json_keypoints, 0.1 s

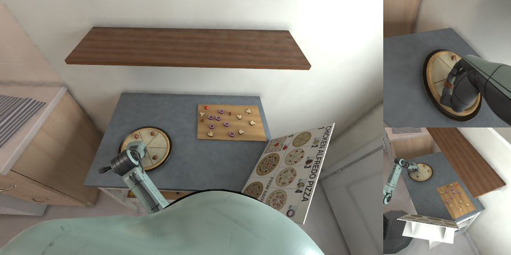R 303 422 18, 0 0 -100, 82 57 0, 7, tips 22 37 128, 25 73 130, 8 52 85, -13 49 76. Base. Head 26 54. Camera 96 32 772, 53 26 -81, 44 -90 0
{"arm": {"points": [302.8, 422.3, 137.6, 291.5, 414.2, 17.6, 313.6, 429.3, 17.5], "thumb": [22.3, 36.8, 128.4], "index": [24.5, 72.9, 130.5], "middle": [8.3, 52.3, 85.2], "ring": [-13.5, 49.0, 75.5]}, "base": [0.0, 0.0, 0.000], "head": [0.455, 0.937]}

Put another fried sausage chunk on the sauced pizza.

{"arm": {"points": [301.8, 421.6, 134.4, 290.5, 413.8, 14.5, 312.8, 429.1, 14.4], "thumb": [22.3, 35.8, 128.5], "index": [24.5, 73.9, 130.5], "middle": [8.2, 52.3, 85.5], "ring": [-13.5, 49.0, 75.9]}, "base": [0.1, 0.0, 0.000]}
